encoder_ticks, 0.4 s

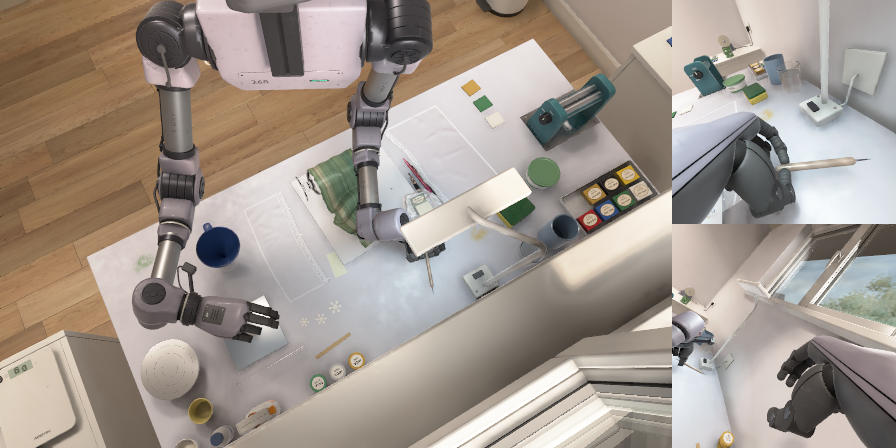R joints 28 9 79 -99 84 108, 545 -71 324, 15 60 -79, 15 77 62, 37, tips 15 21 124, 23 73 125, 5 73 126, -11 40 66, -27 38 59. L joints -11 -8 97 -46 -85 121, 353 340 45, 33 7 -94, 38 -92 7, 0, tips 16 -35 109, 21 -54 110, 5 -44 67, -12 -41 59, -27 -38 54. Torso joints 589. Base. Camera 652 74 1298, -30 1 -95, 3 100 0
2369,2150,2941,920,3008,3274,37,15,21,124,23,73,125,5,73,126,-11,40,66,-27,38,59,1928,1955,3155,1529,1085,3428,0,16,-35,109,21,-54,110,5,-44,67,-12,-41,59,-27,-38,54,589,0,0,2048

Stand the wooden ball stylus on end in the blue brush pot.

2369,2150,2941,920,3008,3274,37,15,21,124,23,72,125,5,73,125,-11,40,66,-27,38,59,1878,2023,3224,1513,1086,3306,0,17,-38,107,21,-52,109,5,-44,67,-12,-41,60,-27,-38,54,589,0,0,2048
